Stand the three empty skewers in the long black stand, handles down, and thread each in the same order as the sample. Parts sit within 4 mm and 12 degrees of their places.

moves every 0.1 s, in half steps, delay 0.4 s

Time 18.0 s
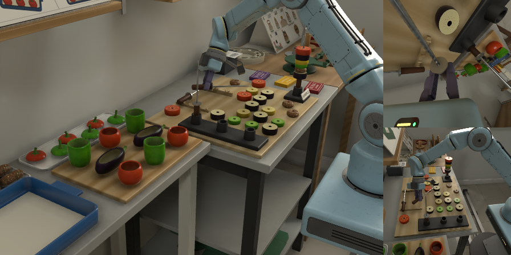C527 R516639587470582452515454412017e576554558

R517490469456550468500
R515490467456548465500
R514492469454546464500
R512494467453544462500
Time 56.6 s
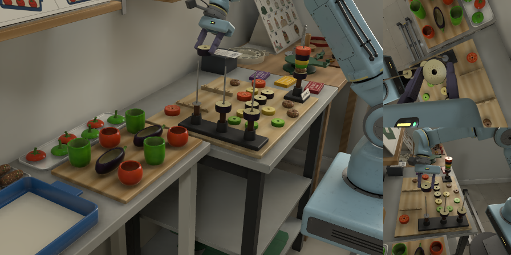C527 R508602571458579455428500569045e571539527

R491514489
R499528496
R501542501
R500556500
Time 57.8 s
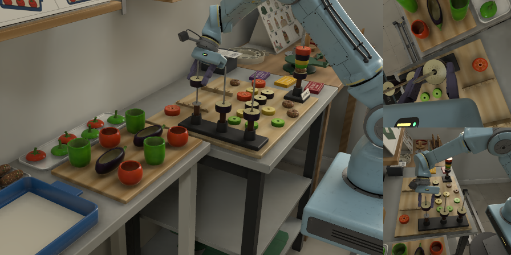C527 R503627565457579455428500569045e562546528

R500514500
R500506500501500499510
R500502500501500499507
R500500500
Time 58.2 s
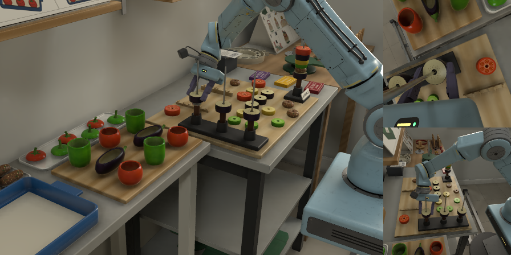C527 R503637565457579455428500569045e558550530

hold
hold
hold
R521500515
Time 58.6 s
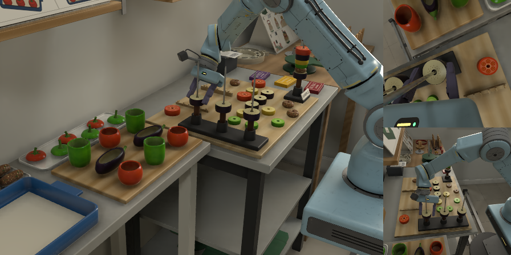C527 R503638565458579456428500569052e558550530

R544498532500498500500
R570500540503486500500e522496529
R585504536506470497493
R591508530510458496500
R594510524510448496500
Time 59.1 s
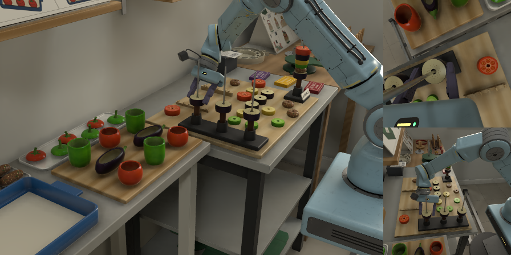C527 R506638568458579456428500569052e560550533

R592510517507444496500
R595512517504442496500
R595512514501442496500
R595512514499442496500
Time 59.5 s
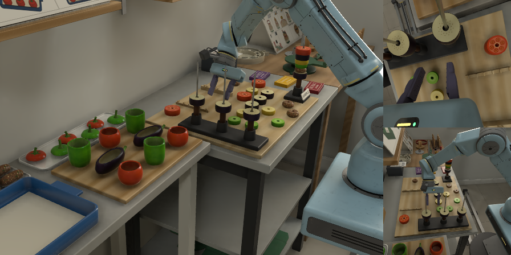C527 R524639575471583452413498550045e566549540

R599512516496442496500
R599514516493444496500
R599514516490444499500
R596514516489446497500
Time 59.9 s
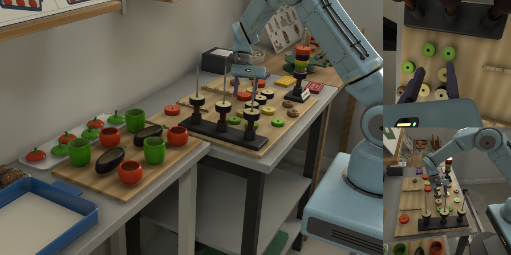C527 R544641579495584447400500509045e571549546

R589516515490458499500
R574518513493474499500
R554516511496488499500
R533514507499494499500
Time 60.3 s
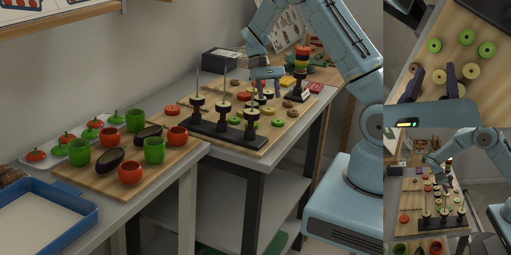C527 R566644583518581445405500469045e576550552

R514510500
R504504499
hold
hold
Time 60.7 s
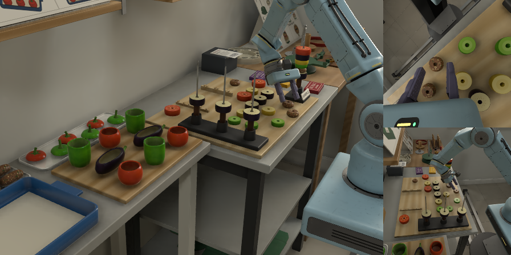C527 R580648585528579445412499453045e579551556

hold
R503522497
R506544494501500499500
R506546491
R504534493
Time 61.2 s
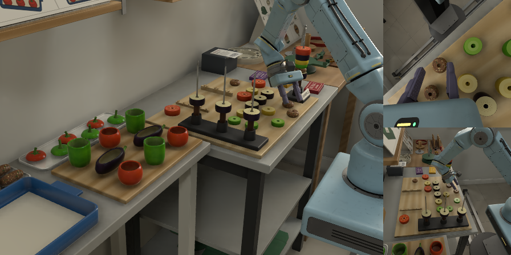C527 R581649585529579445412499452045e579551556

R503520497
R501508499
hold
hold
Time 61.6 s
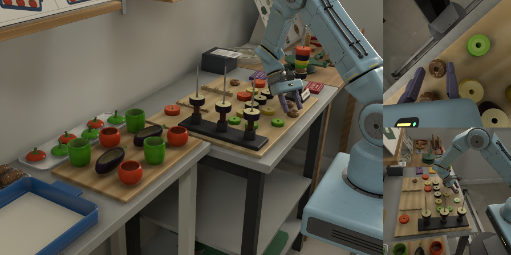C527 R582657584530579446412500452045e577555559

R500500500500502500488
Re494502497
hold
hold
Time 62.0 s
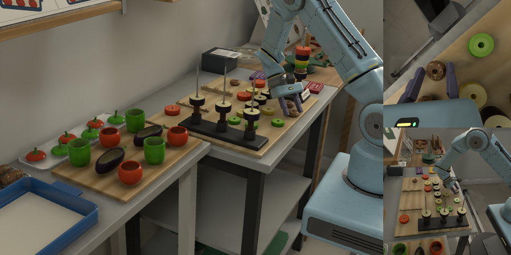C527 R583658584530579446412500452045e577555559

hold
hold
R496476496500498500493
R490448490501500501504
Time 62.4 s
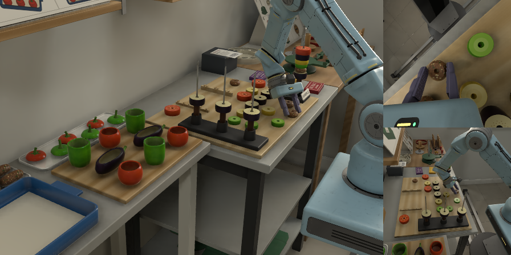C527 R583658584529579446412500453038e576556559

R479426479501514501500
R464416468500528500500
R451414455499542499500
R443418447497552500500
R439424443499556501500
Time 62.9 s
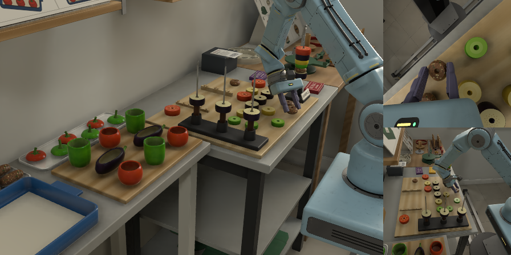C527 R581651582528579446411500454037e579549554

R436430440499556501500
R433432437500556500500
R433432437500556500500
R437430438499556501500
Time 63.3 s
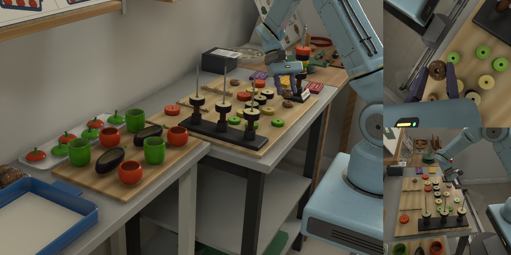C527 R570633572509579440401500486037e584538541

R443430441499554501500
R453436451500540500500
R463444461500526500500
R477458475499512501500
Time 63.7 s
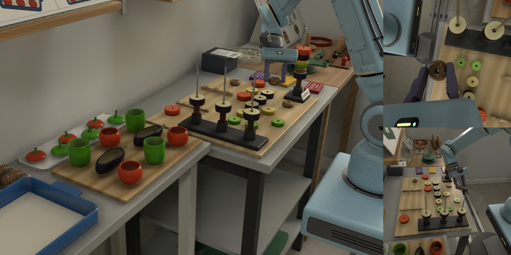C527 R556618558483579441404500527037e591528525

R487470485
R493486493
R497496497500500500500
hold
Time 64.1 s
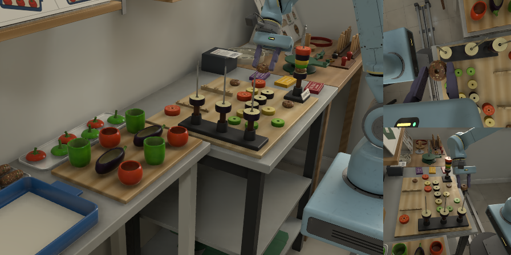C527 R546604548468579447414500551037e600523514

hold
hold
R490502485
R481502468
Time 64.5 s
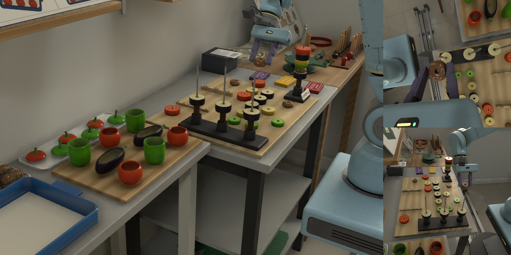C527 R545601547468579447415500552037e601522513

R481502468
R487506479
R493518490
R497530497
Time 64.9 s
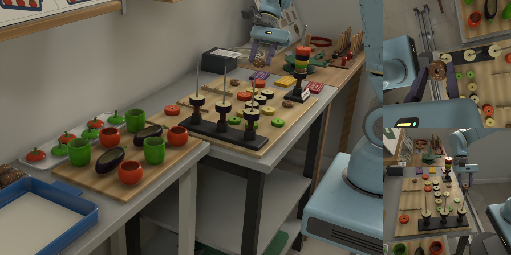C527 R543602543468579447415500552037e601522512

R500546500
R500562500
R500574500
R500580500
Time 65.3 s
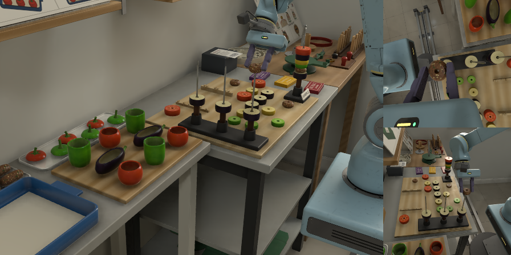C527 R541605540468579447415500552037e600522512

R500574500e449522520
R500562500
R500546500
R501532501
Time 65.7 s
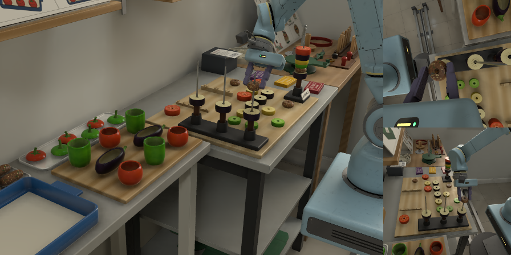C527 R541621540468579447415500552037e591526517

R501518501
R500508500500500500510
R500502500500500500507
hold
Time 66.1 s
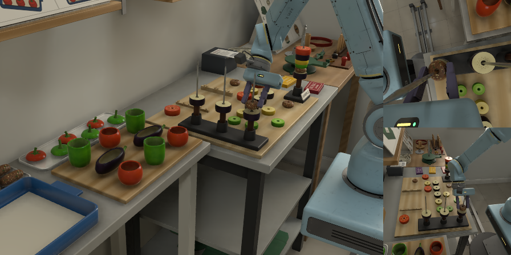C527 R541632541468579447415500552037e583530520

hold
hold
hold
R507494524
